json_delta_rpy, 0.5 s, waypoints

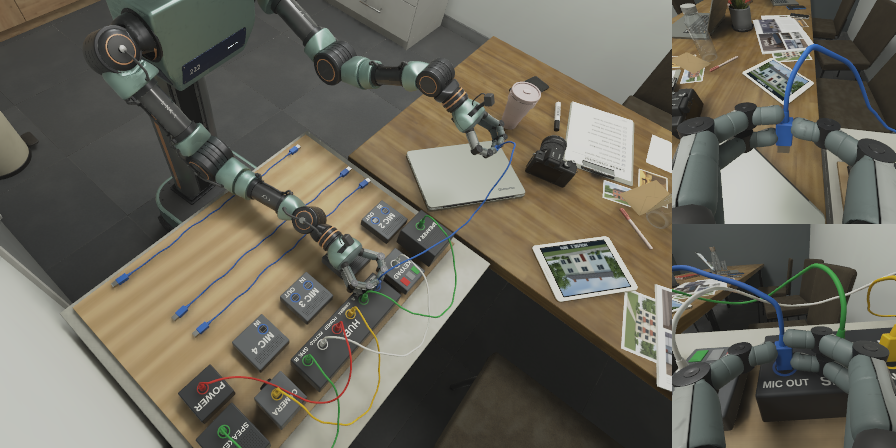R 821 -190 72, 99 -10 -9, -10 -99 -1, 7, tips 0 -14 129, 12 8 130, -12 13 130. L 869 215 236, 90 0 -44, 0 -100 0, 7, tips 0 14 129, 12 -8 130, -12 -12 130. Base. Camera 935 -638 1006, -27 47 -84, 80 60 8

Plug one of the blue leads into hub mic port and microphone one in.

{"right": {"position": {"x": -1.4, "y": -0.3, "z": -0.4}, "rotation": {"roll": 0.1, "pitch": -0.2, "yaw": 0.2}, "grip": 0.18, "thumb": {"thumb_x": 0.0, "thumb_y": -7.0, "thumb_z": 0.8}, "index": {"index_x": 0.0, "index_y": 11.3, "index_z": 0.7}, "middle": {"middle_x": 0.0, "middle_y": 6.4, "middle_z": 1.0}}, "left": {"position": {"x": 0.3, "y": -0.1, "z": -0.4}, "grip": 0.00, "thumb": {"thumb_x": 0.0, "thumb_y": -12.0, "thumb_z": -7.5}, "index": {"index_x": 0.0, "index_y": 9.5, "index_z": -5.6}, "middle": {"middle_x": 0.0, "middle_y": 10.5, "middle_z": -5.6}}, "base": {"forward": 0.0, "left": -0.1, "turn_left": 0.0}}
